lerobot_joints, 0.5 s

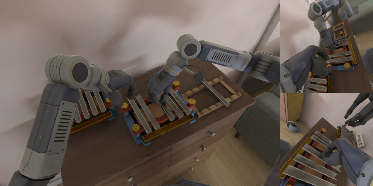R joints 34 61 -73 97 80 -77 -29, 434 -20 1032, -2 0 -100, 11 99 -1, 0, tips 15 39 124, 24 53 126, 6 52 124, -10 43 56, -22 42 51. L joints 48 75 -63 103 94 -85 -21, 439 115 1144, 0 0 -100, -30 95 0, 26, tips 15 -26 124, 24 -67 125, 7 -67 126, -10 -40 66, -21 -39 59. Torso joints 668. Base. Camera 115 224 1588, 56 -28 -78, -53 -85 -7
{"right_j1.pos": 34.0, "right_j2.pos": 61.0, "right_j3.pos": -72.8, "right_j4.pos": 96.9, "right_j5.pos": 80.4, "right_j6.pos": -76.6, "right_j7.pos": -29.0, "right_grip.pos": 0, "right_thumb_x.pos": 14.8, "right_thumb_y.pos": 39.1, "right_thumb_z.pos": 123.8, "right_index_x.pos": 24.0, "right_index_y.pos": 52.6, "right_index_z.pos": 125.9, "right_middle_x.pos": 6.0, "right_middle_y.pos": 51.6, "right_middle_z.pos": 124.4, "right_ring_x.pos": -10.0, "right_ring_y.pos": 42.9, "right_ring_z.pos": 55.8, "right_little_x.pos": -22.0, "right_little_y.pos": 41.9, "right_little_z.pos": 50.8, "left_j1.pos": 48.1, "left_j2.pos": 75.1, "left_j3.pos": -62.7, "left_j4.pos": 103.2, "left_j5.pos": 94.0, "left_j6.pos": -84.9, "left_j7.pos": -20.6, "left_grip.pos": 27, "left_thumb_x.pos": 14.7, "left_thumb_y.pos": -25.9, "left_thumb_z.pos": 124.2, "left_index_x.pos": 23.8, "left_index_y.pos": -66.7, "left_index_z.pos": 125.4, "left_middle_x.pos": 6.8, "left_middle_y.pos": -66.7, "left_middle_z.pos": 125.5, "left_ring_x.pos": -9.6, "left_ring_y.pos": -40.3, "left_ring_z.pos": 66.1, "left_little_x.pos": -21.0, "left_little_y.pos": -39.5, "left_little_z.pos": 59.4, "t1.pos": 667.6, "forward.pos": 0.0, "left.pos": 0.0, "turn_left.pos": 0.0}

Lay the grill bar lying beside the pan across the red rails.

{"right_j1.pos": 33.6, "right_j2.pos": 60.8, "right_j3.pos": -72.5, "right_j4.pos": 95.4, "right_j5.pos": 81.7, "right_j6.pos": -77.0, "right_j7.pos": -30.7, "right_grip.pos": 0, "right_thumb_x.pos": 14.8, "right_thumb_y.pos": 50.9, "right_thumb_z.pos": 119.5, "right_index_x.pos": 22.9, "right_index_y.pos": 48.3, "right_index_z.pos": 124.4, "right_middle_x.pos": 5.2, "right_middle_y.pos": 45.2, "right_middle_z.pos": 121.3, "right_ring_x.pos": -10.3, "right_ring_y.pos": 42.5, "right_ring_z.pos": 55.9, "right_little_x.pos": -21.4, "right_little_y.pos": 41.3, "right_little_z.pos": 51.3, "left_j1.pos": 47.7, "left_j2.pos": 75.2, "left_j3.pos": -62.7, "left_j4.pos": 103.0, "left_j5.pos": 93.9, "left_j6.pos": -84.8, "left_j7.pos": -20.4, "left_grip.pos": 27, "left_thumb_x.pos": 14.6, "left_thumb_y.pos": -25.5, "left_thumb_z.pos": 124.2, "left_index_x.pos": 23.8, "left_index_y.pos": -66.7, "left_index_z.pos": 125.4, "left_middle_x.pos": 6.8, "left_middle_y.pos": -66.8, "left_middle_z.pos": 125.5, "left_ring_x.pos": -9.7, "left_ring_y.pos": -40.4, "left_ring_z.pos": 66.2, "left_little_x.pos": -20.8, "left_little_y.pos": -39.7, "left_little_z.pos": 59.2, "t1.pos": 667.6, "forward.pos": 0.0, "left.pos": 0.1, "turn_left.pos": 0.0}
